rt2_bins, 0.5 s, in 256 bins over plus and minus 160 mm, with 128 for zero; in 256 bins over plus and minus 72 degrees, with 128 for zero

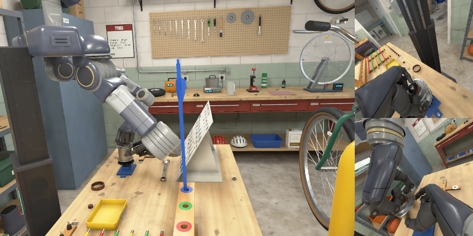R 263 -21 958, -80 52 -29, 54 84 0, 33, tips 15 14 124, 15 80 125, 6 45 63, -10 43 56, -22 42 51. L 252 -14 992, -9 19 -98, 90 45 1, 22, tips 17 -21 106, 17 -72 107, 6 -44 74, -10 -40 66, -21 -39 59. Base. Camera -221 -1005 1393, 60 76 -26, 78 -63 -3

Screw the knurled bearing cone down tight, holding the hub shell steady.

0 128 129 128 128 128 128 205 128 128 128 128 128 128 128 128 128 128 128 128 128 128 128 128 128 128 128 128 218 198 128 128 128 128 128 128 128 128 128 128 128 128 128 128 128 128 128 128
